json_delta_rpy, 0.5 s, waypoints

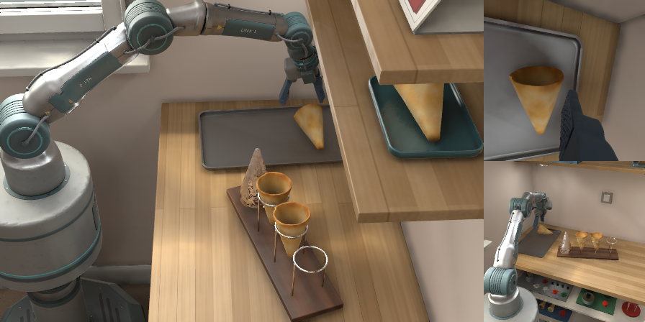R 824 -11 122, 35 6 -94, 88 -37 30, 90. Base. Camera 149 -1480 1291, 22 72 -66, 96 -29 0

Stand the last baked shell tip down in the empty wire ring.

{"arm": {"position": {"x": 18.1, "y": 6.8, "z": -61.0}, "rotation": {"roll": -0.1, "pitch": -0.5, "yaw": -0.5}}, "base": {"forward": -0.1, "left": 0.0, "turn_left": 0.0}}
